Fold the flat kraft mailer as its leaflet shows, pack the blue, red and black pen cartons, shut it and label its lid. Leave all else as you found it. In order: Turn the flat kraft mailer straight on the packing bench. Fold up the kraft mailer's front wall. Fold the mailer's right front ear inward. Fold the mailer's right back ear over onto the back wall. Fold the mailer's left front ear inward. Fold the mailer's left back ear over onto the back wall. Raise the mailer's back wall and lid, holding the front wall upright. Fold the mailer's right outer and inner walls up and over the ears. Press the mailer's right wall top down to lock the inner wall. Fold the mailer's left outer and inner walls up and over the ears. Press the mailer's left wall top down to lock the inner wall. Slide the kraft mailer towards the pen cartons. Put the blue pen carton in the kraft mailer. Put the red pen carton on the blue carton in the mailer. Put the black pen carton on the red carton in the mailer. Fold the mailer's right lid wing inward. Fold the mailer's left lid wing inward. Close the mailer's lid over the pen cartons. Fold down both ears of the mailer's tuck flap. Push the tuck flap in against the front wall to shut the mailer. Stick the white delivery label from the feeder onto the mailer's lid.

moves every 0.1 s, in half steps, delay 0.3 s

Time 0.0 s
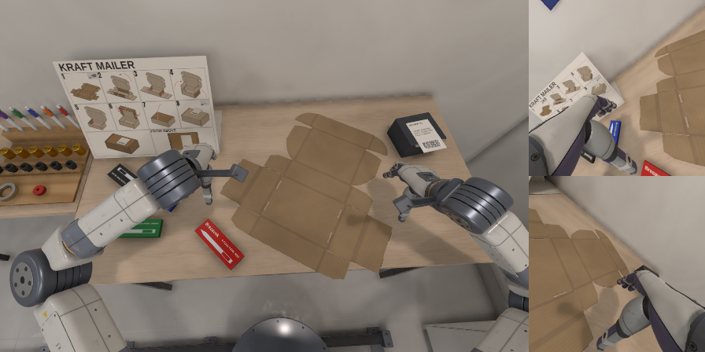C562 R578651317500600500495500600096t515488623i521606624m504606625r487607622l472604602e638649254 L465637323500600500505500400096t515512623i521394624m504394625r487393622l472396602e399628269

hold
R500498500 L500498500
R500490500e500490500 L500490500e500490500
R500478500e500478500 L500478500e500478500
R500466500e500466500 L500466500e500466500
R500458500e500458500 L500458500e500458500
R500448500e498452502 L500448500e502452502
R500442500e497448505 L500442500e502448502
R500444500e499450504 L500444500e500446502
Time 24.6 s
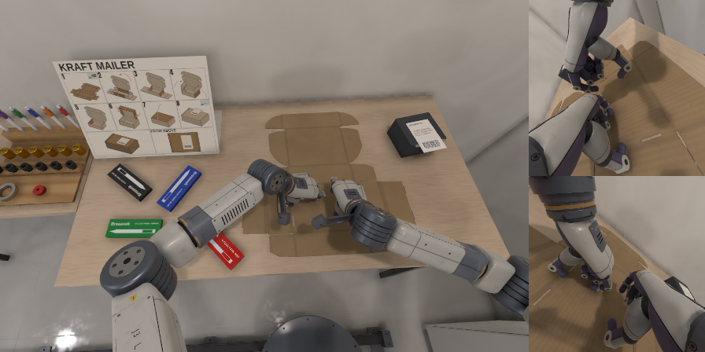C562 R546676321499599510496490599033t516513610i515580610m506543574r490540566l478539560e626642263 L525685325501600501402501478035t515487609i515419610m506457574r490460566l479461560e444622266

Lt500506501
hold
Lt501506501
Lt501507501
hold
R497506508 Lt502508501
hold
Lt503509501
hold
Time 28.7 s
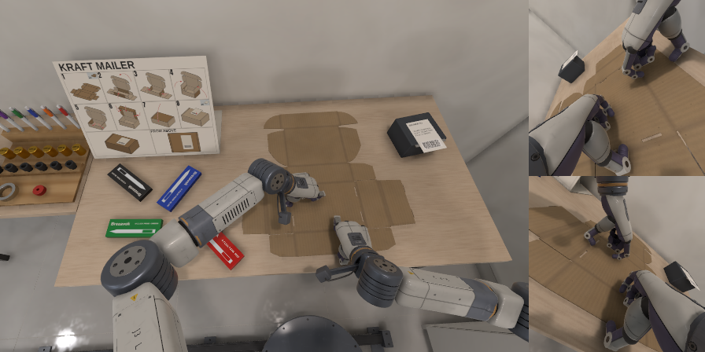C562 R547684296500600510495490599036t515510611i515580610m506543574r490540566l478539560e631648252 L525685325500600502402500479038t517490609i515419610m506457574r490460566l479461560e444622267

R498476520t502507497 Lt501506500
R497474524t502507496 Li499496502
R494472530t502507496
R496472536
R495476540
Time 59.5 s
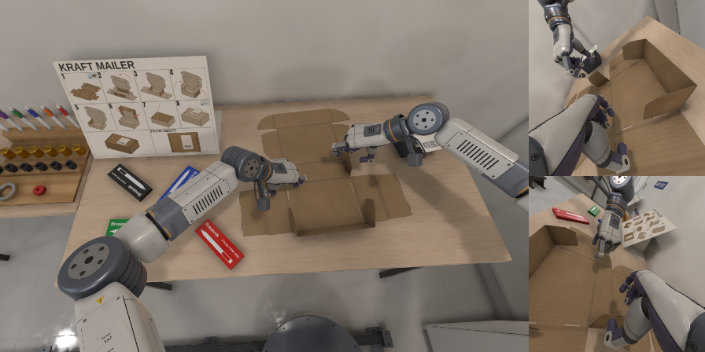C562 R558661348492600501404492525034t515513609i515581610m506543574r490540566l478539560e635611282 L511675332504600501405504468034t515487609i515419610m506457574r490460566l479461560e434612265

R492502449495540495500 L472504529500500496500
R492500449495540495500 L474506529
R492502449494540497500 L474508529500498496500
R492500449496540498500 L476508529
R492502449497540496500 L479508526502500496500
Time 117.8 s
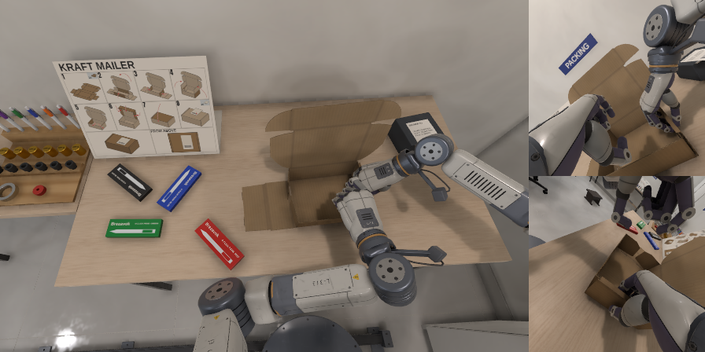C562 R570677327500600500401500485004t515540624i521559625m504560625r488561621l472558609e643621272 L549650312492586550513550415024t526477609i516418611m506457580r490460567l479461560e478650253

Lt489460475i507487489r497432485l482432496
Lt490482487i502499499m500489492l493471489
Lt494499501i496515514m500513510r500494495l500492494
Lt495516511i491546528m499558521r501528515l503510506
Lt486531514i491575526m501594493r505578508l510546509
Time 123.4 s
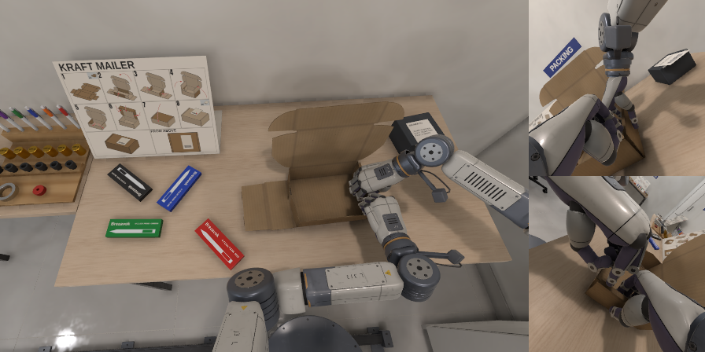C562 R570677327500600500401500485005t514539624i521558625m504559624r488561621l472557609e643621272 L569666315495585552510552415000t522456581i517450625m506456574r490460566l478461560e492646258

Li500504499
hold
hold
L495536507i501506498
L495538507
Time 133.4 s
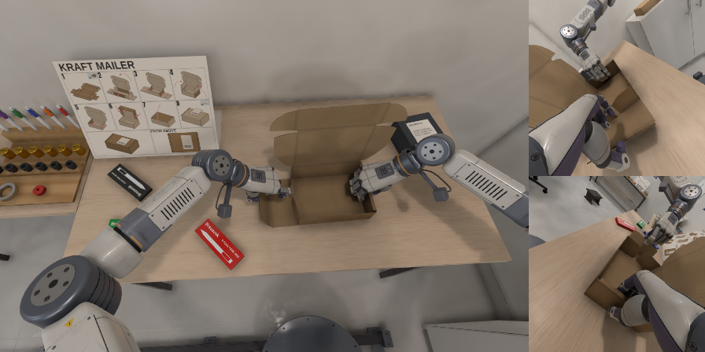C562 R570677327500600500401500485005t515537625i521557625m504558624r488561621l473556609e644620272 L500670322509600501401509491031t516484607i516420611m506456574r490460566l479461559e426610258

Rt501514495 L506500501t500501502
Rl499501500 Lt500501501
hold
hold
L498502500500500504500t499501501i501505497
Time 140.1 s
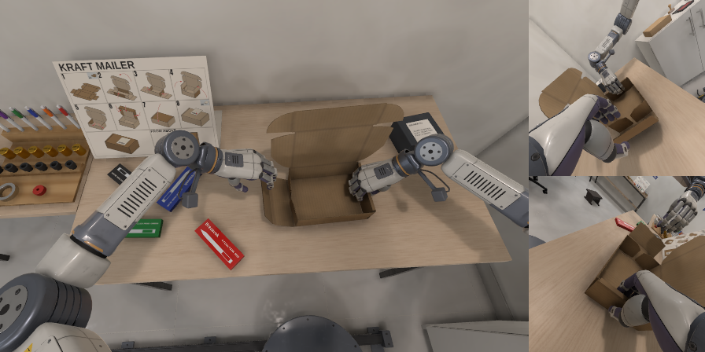C562 R570677327500600500401500485004t515539624i521558625m504558624r488561621l472558609e643621272 L491649322524597503403524492050t515485624i521420625m504419625r488418622l473416609e419604251

hold
L471520492499498488500t500493500i500507500m500507500r500507500l500506500
Rm501497499 L445542487501496476500t500488500i500512500m500512500r500512500l500511500
L443574487502496468500t500488500i500512500m500512500r500512500l500511500e491542457
L471592492504498466500t501492499i500504499m500502499r500505500l500506500e511554477
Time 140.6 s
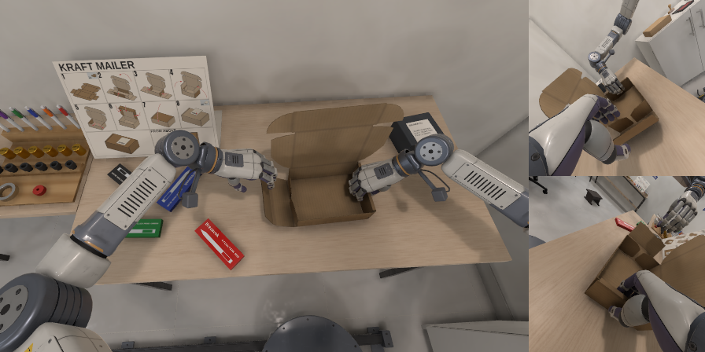C562 R570677327500600500401500485004t515539624i521558625m504558624r488561621l472558609e643621272 L492649322524597503403524492054t515487624i521419625m504419625r488418622l473416609e419604251

L514596500503500472500t500499500i500503500m500502500r500503500l500503500e528562499
L544578505502500480500t500494499i500505499m500503500l500502500
L556532507502500486500t501482495i499512498m500507499
L548490506501500490500t500496500i500502500m500501500
L546466505501500494500t500505501i500496501
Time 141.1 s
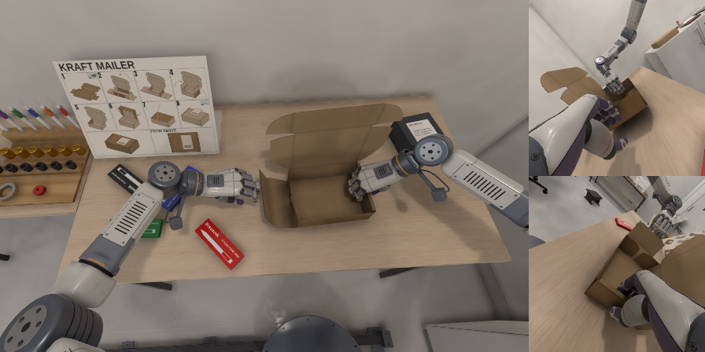C562 R569677327500600500401500485004t515539624i521558625m505558624r488561621l472558609e643621272 L486667320547588505412548491030t515475624i521430625m504430625r488430622l473428609e419615244

L548464506t499511503
L552470504
L554476504e508494517
L554484504e512496520
L554490506
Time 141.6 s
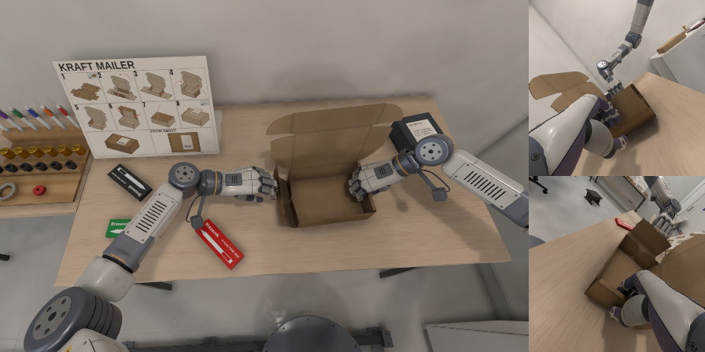C562 R570677327500600500401500485004t515539624i521558625m505558624r488561621l472558609e643621272 L499664322553585505416553491026t515473624i521432625m504432625r488431622l472429609e423620247

L554498506
L552502504
L536504500
L519506496
L512514497
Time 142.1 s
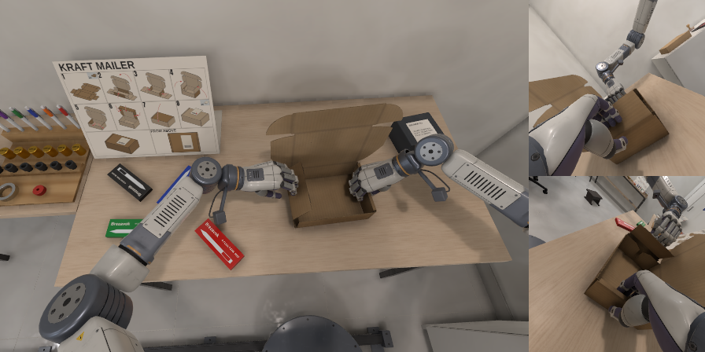C562 R570677327500600500401500485004t515539624i521558625m505558624r488561621l472558609e643621272 L512662323553585505416553491028t515475624i521432625m504432625r488431622l472429609e427620252

L516522500500500502500
L518520502498500516500
L516514502496500530500e502464532
L514510502497500540500m500499501e501448540
L510512501497500542500e505448543
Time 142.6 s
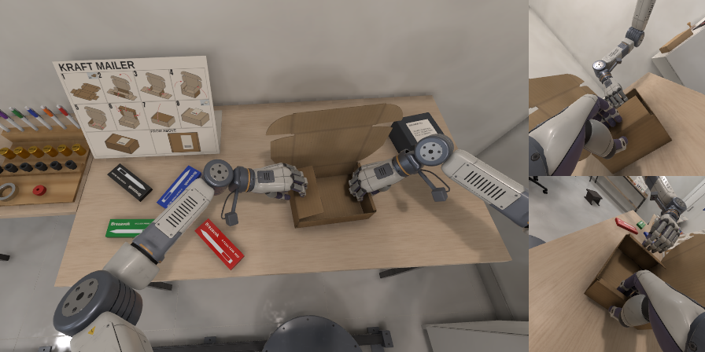C562 R570677327500600500401500485004t515539624i521558625m505558624r488561621l472558609e643621272 L517665323552585505415552491028t515475624i521432625m504432625r488431622l472429609e430622253

L510514501495500542500e513452544
L508516501495500540500e519456545
L508518501495500540500
L506522501495500540500
L506524501496500534500
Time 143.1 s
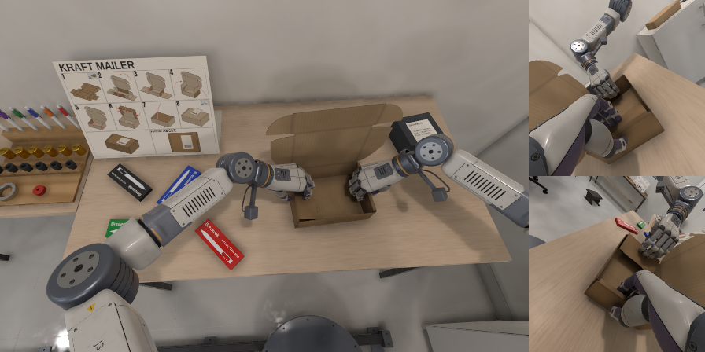C562 R570677327500600500401500485004t515539624i521558625m505558624r488561621l472558609e643621272 L519668323521598502403521490028t515475624i521431625m504431625r488431622l473429609e431612262

L502526500499500526500
L498526500500500516500
L498522500499500508500
L498518502500500504500i500501500
L500514500
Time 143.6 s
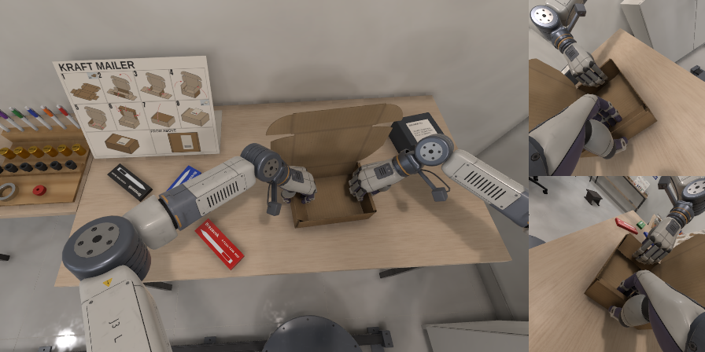C562 R570677327500600500401500485004t515539624i521558625m505558624r488561621l472558609e643621272 L519674323494600499401494489029t515475624i521431625m504431626r488431622l473429609e438605271

Rt501512496m500496498
hold
hold
L498500496500498500500t500495500m500506500r500506500l500505500
L497500492500496500500
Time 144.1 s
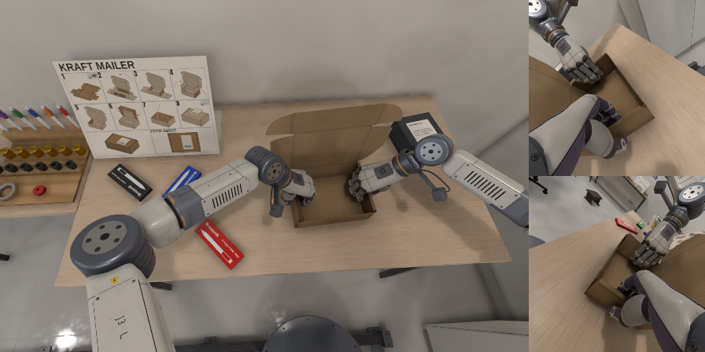C562 R570677327500600500401500485004t515539624i521558625m505558624r488561621l472558609e643621272 L519677323491600499401491489029t515475624i521432625m504431626r488431622l473429609e440606272

L493500491t500495500m500501500r500506500l500505500
L493500495t500495500m500499499r500506500l500506500
L490500499t500496500r500501499l500506500
L492500501t500496500l500506500
L492500501500500498500t500496500r500501499l500506500
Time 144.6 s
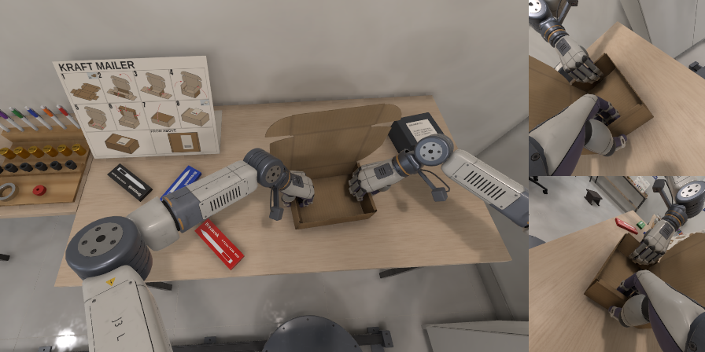C562 R570677327500600500401500485004t515539624i521558625m505558624r488561621l472558609e643621272 L518677322491600499401491488022t515470624i521432625m504434626r488436622l472434609e438606271

L492500499500500496500t500496500r500502499l500506500
L492498499501498494500t500495500r500501500l501501499
L492498499501498490500t500495500l501500499
L492498501502498484500t500496500
Rt502512496i499493498l501499500 L492500501503500478500t500495500
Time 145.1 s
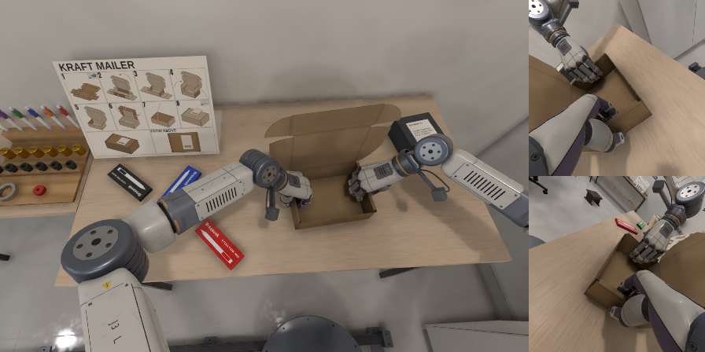C562 R569677327500600500401500485004t515539624i521558625m505558624r488561621l472559609e643621272 L517677321493600499401493488016t515464625i521432625m504433625r488436622l472441610e437606270

L492500501503500472500t500494497i500504499m500502499r500503499l500497500
L492500499504500470500t502481491i500511497m500506498r500504498
L492498499504498468500t504471484i499517495m501509497r500506498e480526465
L494498499504498468500t504472485i499516495l500502499
L494500501504498468500t504476487m500506498r501505498l500505499
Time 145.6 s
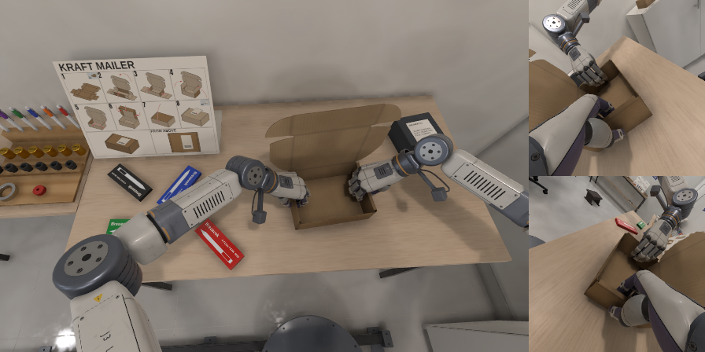C562 R569677327500600500401500485004t515539624i521558625m505558624r488561621l473559609e643621272 L516677321509600501401509488010t515458624i521433625m504433625r487435622l473436610e433610265

L492502501504498470500r501506498
L492498503505498476500
Lr500504499
L500492504500496502500t503474486i500513495
L503492504498496518500
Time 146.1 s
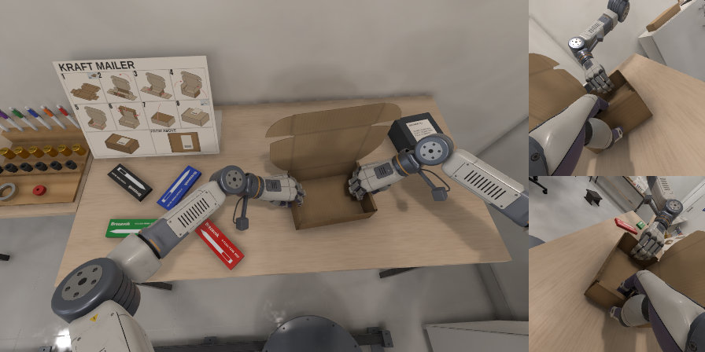C562 R569677328499600500401499485004t515539624i521558625m505558623r488561621l473559609e643621272 L515677321533594503406533489003t516455622i520437624m504437624r488438621l473435609e430618257

L508494503497496528500
L508498503496498534500
L508502501495498538500e517450544
L506502501495498538500t503475487m501506498r501505498
L504502500497498526500
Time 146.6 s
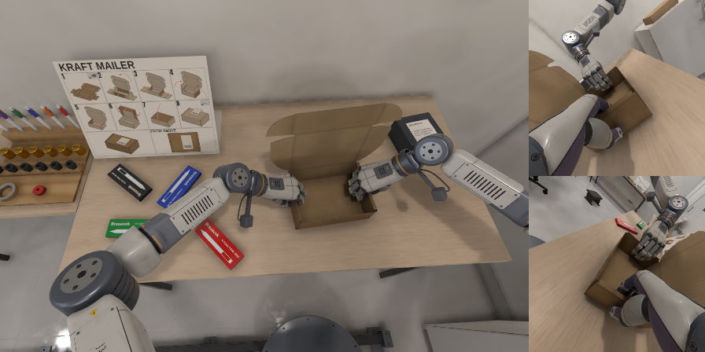C562 R570677327500600500401500485004t515539624i521558625m505558624r488561621l473558609e643621272 L515677321521598502403521489002t516454622i521437624m504437624r487437622l473436609e431615260

hold
hold
hold
Rt501506498i500497499m500498499 Lt502479490i500510497m500505498r500503499
Rt499500500i500499500m500499500l499500500 Lt501483492i500508498m500504498r500502500
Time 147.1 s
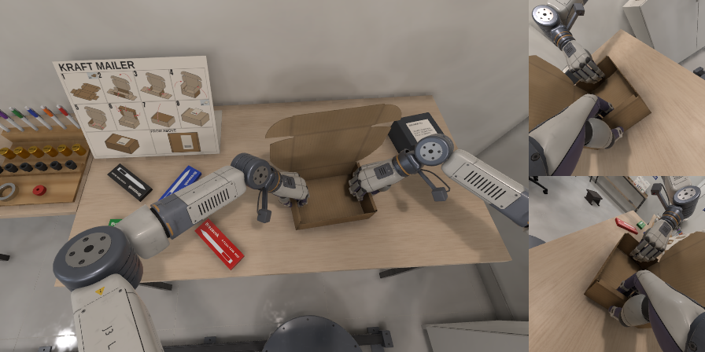C562 R570677327500600500401500485004t515539624i521558625m505558624r488561621l473558609e643621272 L516677321500600499401500488002t516455623i521438624m504438624r488438621l473439609e435607268

Rt500498500i500502500m500502500r500502500l500502500 Lt501486494i500506499m500503499
Rt500496500i500504500m500504500r500505500l501503500 Lt501488495i499505499m500502499l500501500
Rt500487500i500511500m500510501r500511500l500511500 Lt500489496
Rt500481500i500518499m500517501r500512501l498517500 Lt500490496i500504499l500500499
Rt500485500i500513500m499513501l499515500 Li500505499l500499500
Rm499506501 Lt500490496
Rr500502500l501503500
